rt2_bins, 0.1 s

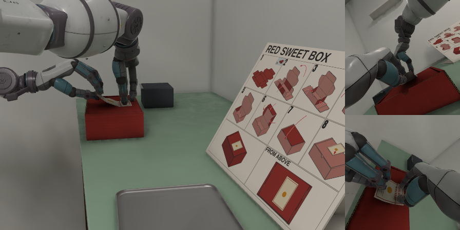R 755 169 93, 1 0 -100, 32 95 0, 24, tips 21 36 153, 30 80 154, 6 80 155. L 668 171 110, 82 -5 -56, -56 3 -83, 0, tips 22 -49 153, 30 -67 154, 6 -66 155. Base. Camera 616 -917 318, 25 94 -25, 97 -25 0

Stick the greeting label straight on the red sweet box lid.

0 128 128 128 128 128 128 202 128 128 129 128 128 128 128 128 128 129 128 128 128 128 128 255 128 129 129 127 127 128 128 127 128 128 128 128
